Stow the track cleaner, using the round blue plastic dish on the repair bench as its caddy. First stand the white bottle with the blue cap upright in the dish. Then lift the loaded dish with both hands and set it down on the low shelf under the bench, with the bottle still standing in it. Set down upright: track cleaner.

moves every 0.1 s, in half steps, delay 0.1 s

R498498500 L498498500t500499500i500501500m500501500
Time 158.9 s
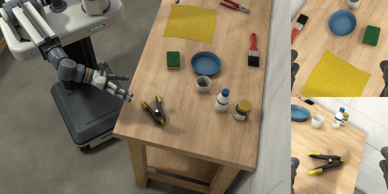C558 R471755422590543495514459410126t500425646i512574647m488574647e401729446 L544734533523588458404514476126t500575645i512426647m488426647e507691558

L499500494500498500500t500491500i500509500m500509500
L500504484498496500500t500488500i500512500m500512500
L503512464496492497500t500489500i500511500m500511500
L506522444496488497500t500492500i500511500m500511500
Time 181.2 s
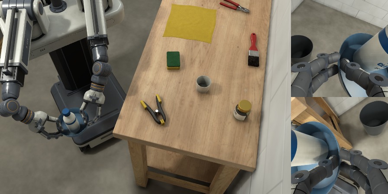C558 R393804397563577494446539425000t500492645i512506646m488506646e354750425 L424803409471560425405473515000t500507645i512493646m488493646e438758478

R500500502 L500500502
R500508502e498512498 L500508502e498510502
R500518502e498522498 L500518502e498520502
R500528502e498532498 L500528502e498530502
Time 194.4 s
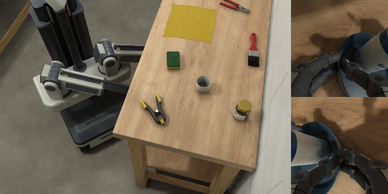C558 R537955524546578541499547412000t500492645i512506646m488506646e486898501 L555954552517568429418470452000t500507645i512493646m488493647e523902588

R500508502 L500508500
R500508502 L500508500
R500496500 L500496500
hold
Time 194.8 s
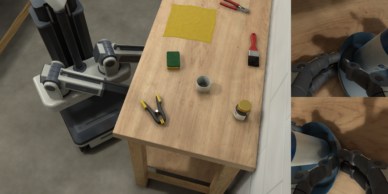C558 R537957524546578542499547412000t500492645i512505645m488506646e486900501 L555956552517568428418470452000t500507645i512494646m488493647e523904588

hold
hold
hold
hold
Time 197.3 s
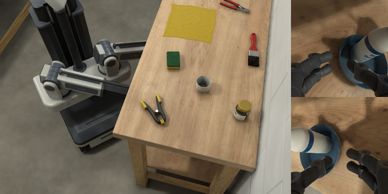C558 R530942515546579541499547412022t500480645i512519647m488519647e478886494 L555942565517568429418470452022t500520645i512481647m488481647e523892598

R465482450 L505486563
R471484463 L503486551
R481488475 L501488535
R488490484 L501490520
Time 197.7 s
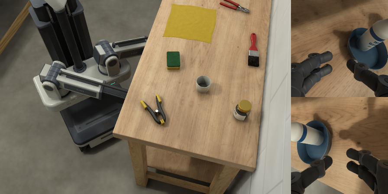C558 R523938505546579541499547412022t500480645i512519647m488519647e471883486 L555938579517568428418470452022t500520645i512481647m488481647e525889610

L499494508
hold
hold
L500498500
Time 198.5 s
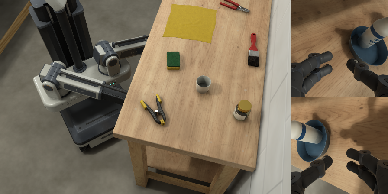C558 R521937503546579541499547412022t500480645i512519647m488519647e470882484 L556938581517568428418470452022t500520645i512481647m488481647e525889613

hold
hold
hold
hold
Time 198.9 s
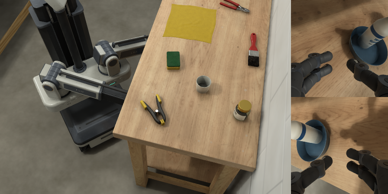C558 R521937503546579541499547412022t500480645i512519647m488519647e470882484 L556938581517568428418470452022t500520645i512481647m488481647e525889613

done
